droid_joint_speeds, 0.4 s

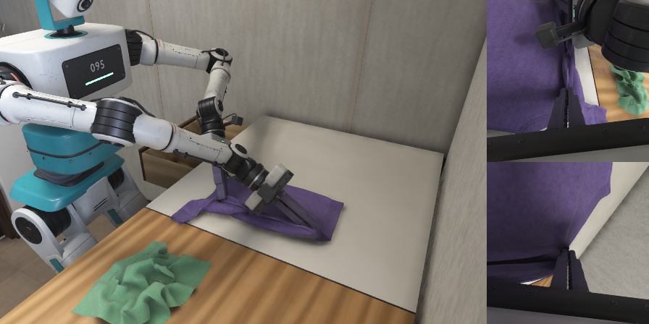R joints 87 -7 -130 54 -141 52 -6, 736 -12 832, 86 -10 -51, 50 37 78, 4. L joints 70 46 -93 117 -130 40 85, 475 29 828, 40 -57 -72, -9 -81 58, 4. Torso joints 322. Base. Camera 841 -700 1417, -33 79 -51, 92 38 -1

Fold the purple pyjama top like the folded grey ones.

[-0.07, -0.09, 0.02, -0.15, 0.01, 0.00, -0.39, 1.00, 0.00, 0.00, 0.00, 0.00, 0.00, 0.00, 0.00, 0.98, -0.001, 0.000, 0.000, 0.000]
